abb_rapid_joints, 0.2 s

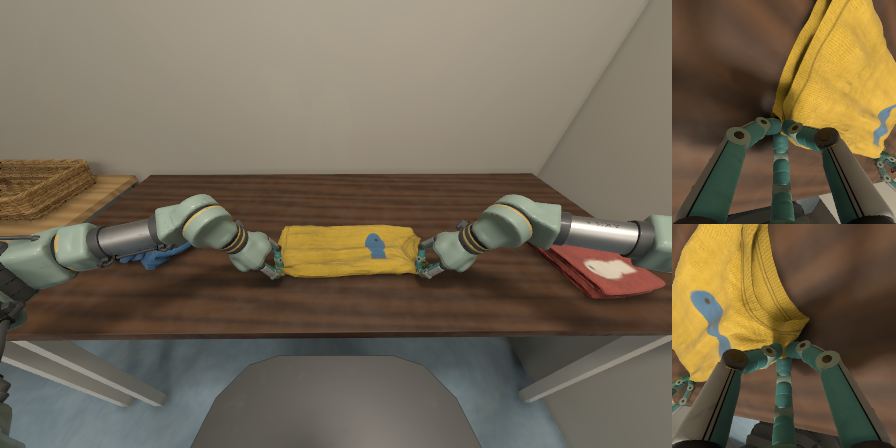R joints 100 61 -110 118 -109 59 12, 485 -225 824, 27 37 -89, -81 -41 -42, 1, tips 0 -9 145, 8 5 147, -6 4 145. L joints 81 52 -86 120 -125 76 19, 485 153 824, 27 -37 -89, 81 -42 42, 2, tips 0 6 147, 8 -7 147, -6 -8 145. Torso joints 247. Base. Head 0 40. Camera 110 0 1292, 76 0 -65, 0 -100 0
T_ROB_R: MoveAbsJ [99.5,60.8,-109.7,117.9,-108.7,58.8,11.6], vmax, fine, tool0;
T_ROB_R: g_MoveTo 0.8;
T_ROB_R: Set_thumb [0.0,-8.7,145.4];
T_ROB_R: Set_index [7.9,4.7,147.1];
T_ROB_R: Set_middle [-6.4,3.7,145.2];
T_ROB_L: MoveAbsJ [81.3,52.0,-85.6,120.4,-124.7,75.9,18.5], vmax, fine, tool0;
T_ROB_L: g_MoveTo 1.7;
T_ROB_L: Set_thumb [0.0,5.5,146.7];
T_ROB_L: Set_index [8.3,-6.9,147.4];
T_ROB_L: Set_middle [-6.1,-8.3,145.1];
Set_torso [246.7];
Set_base [0.0,0.0,0.0];
Set_head [0.0,40.1];

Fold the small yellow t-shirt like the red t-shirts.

T_ROB_R: MoveAbsJ [100.6,60.8,-109.2,117.5,-107.5,59.9,10.5], vmax, fine, tool0;
T_ROB_R: g_MoveTo 41.3;
T_ROB_R: Set_thumb [0.0,20.1,124.1];
T_ROB_R: Set_index [-30.8,-17.5,108.4];
T_ROB_R: Set_middle [26.6,-15.3,112.2];
T_ROB_L: MoveAbsJ [82.4,52.0,-85.1,120.1,-123.6,76.7,17.8], vmax, fine, tool0;
T_ROB_L: g_MoveTo 44.1;
T_ROB_L: Set_thumb [0.0,-26.2,122.5];
T_ROB_L: Set_index [-29.4,16.5,109.0];
T_ROB_L: Set_middle [26.4,15.3,111.5];
